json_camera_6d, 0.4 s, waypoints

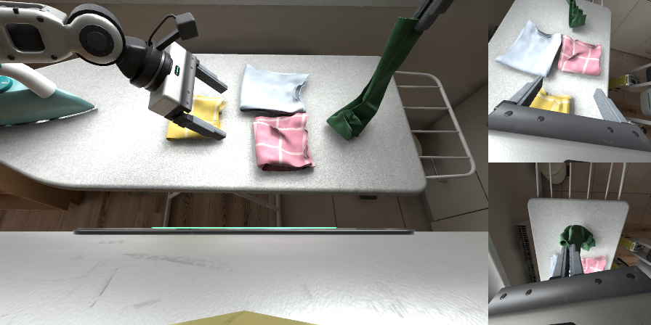R 280 -225 364, 0 41 91, 24 89 -39, 4. L -47 -100 437, 67 30 68, 1 91 -41, 98. Base. Head 0 66. Camera 1323, 0 -41 -91
{"right": {"position": [0.280, -0.225, 0.364], "rotation": [0.972, -0.216, 0.098, 0.237, 0.888, -0.395], "gripper": 0.004}, "left": {"position": [-0.047, -0.100, 0.437], "rotation": [0.742, -0.279, -0.610, 0.006, 0.912, -0.410], "gripper": 0.098}, "base": [0.000, 0.000, 0.000], "head": [0.000, 1.150]}

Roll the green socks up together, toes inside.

{"right": {"position": [0.289, -0.229, 0.304], "rotation": [0.980, -0.179, 0.082, 0.197, 0.896, -0.397], "gripper": 0.000}, "left": {"position": [-0.047, -0.100, 0.437], "rotation": [0.742, -0.279, -0.610, 0.006, 0.912, -0.409], "gripper": 0.098}, "base": [0.000, 0.000, 0.000], "head": [0.000, 1.149]}
